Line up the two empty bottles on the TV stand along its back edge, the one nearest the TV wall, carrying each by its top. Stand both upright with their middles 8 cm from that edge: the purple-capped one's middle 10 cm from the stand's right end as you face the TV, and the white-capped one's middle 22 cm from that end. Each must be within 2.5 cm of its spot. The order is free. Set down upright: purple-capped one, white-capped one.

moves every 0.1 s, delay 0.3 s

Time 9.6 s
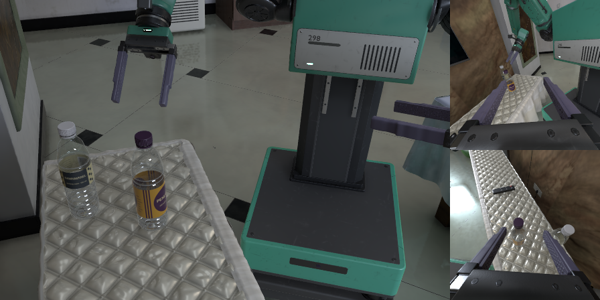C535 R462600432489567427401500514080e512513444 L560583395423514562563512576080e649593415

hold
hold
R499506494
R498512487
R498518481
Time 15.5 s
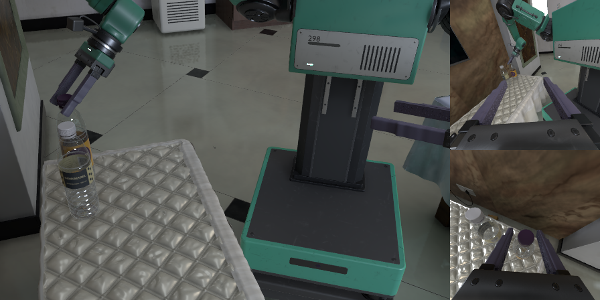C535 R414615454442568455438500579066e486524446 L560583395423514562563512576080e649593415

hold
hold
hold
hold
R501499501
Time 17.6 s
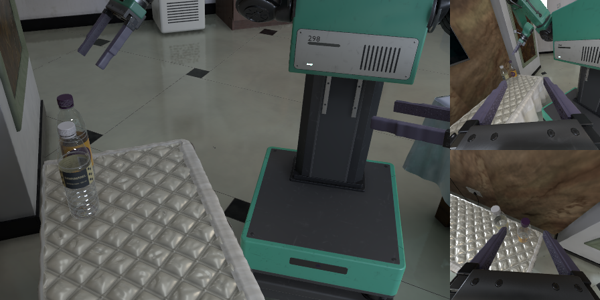C535 R431593467442568455438500579080e503513447 L560583395423514562563512576080e649593415

hold
hold
hold
hold
hold
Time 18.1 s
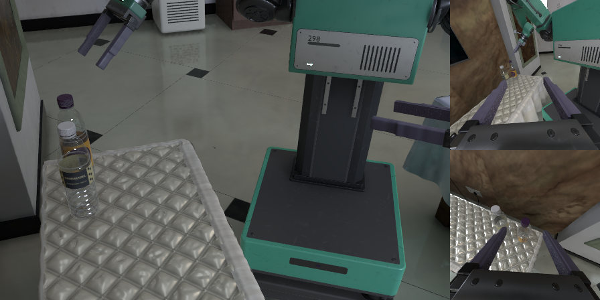C535 R431593467442568455438500579080e503513447 L560583395423514562563512576080e649593415

done
